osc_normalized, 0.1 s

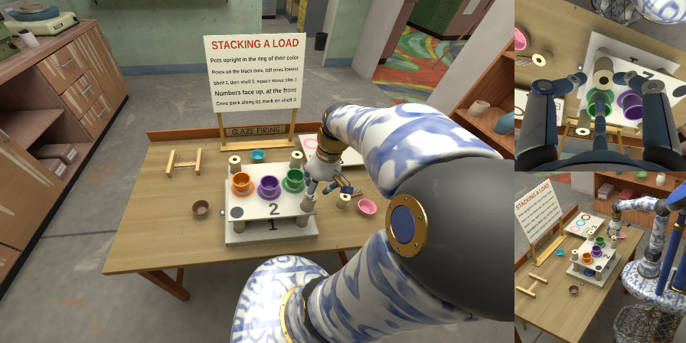R 358 -66 243, 1 0 -100, 20 98 0, 45, tips 0 -31 146, 26 15 146, -26 15 147. Base. Head -6 49. Camera 18 144 738, 66 -7 -75, -10 -99 0

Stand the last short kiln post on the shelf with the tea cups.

[0.041, -0.107, 0.009, 0.000, 0.000, 0.000, 0.19, 0.000, 0.000, 0.000, 0.000, 0.000, 0.000, 0.000, 0.000, 0.000, 0.000, 0.000, 0.000, 0.000, 0.000]
